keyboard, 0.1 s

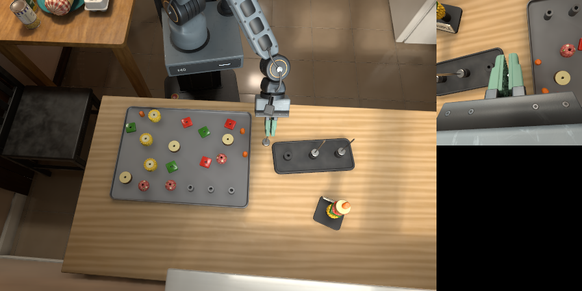R 124 831 357, -2 70 -71, -100 0 4, 4. Camera 1865, -3 94 35, 100 4 0

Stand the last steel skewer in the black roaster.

> d22 f2 w12 q1 x4
